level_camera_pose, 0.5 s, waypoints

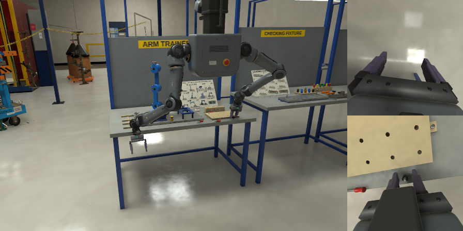R 526 667 2006, -9 94 33, 97 1 26, 37. L -266 787 1574, 14 91 -40, -98 8 -17, 94. Base. Camera 1456, 0 31 95, 100 2 0
R632667752491594533597501526037 L434697644514591460402508483094 B500500500

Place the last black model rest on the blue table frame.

R632667751491594533597501526000 L433697644
